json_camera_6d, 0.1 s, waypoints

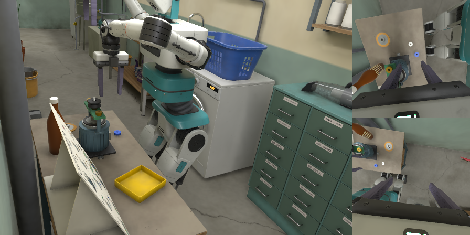R -412 -465 1398, -11 90 43, -47 -42 77, 128. L -274 -105 1215, -12 90 43, 87 -12 48, 67. Base. Camera 1432, 11 -90 -43
{"right": {"position": [-0.412, -0.465, 1.398], "rotation": [-0.873, 0.117, -0.473, -0.475, -0.425, 0.771], "gripper": 0.128}, "left": {"position": [-0.274, -0.105, 1.215], "rotation": [-0.483, -0.428, 0.764, 0.868, -0.119, 0.482], "gripper": 0.067}, "base": [0.000, 0.000, 0.000]}

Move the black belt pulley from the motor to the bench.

{"right": {"position": [-0.413, -0.464, 1.397], "rotation": [-0.873, 0.117, -0.474, -0.475, -0.425, 0.770], "gripper": 0.128}, "left": {"position": [-0.277, -0.120, 1.167], "rotation": [-0.492, -0.421, 0.762, 0.864, -0.126, 0.488], "gripper": 0.067}, "base": [0.001, 0.000, 0.000]}
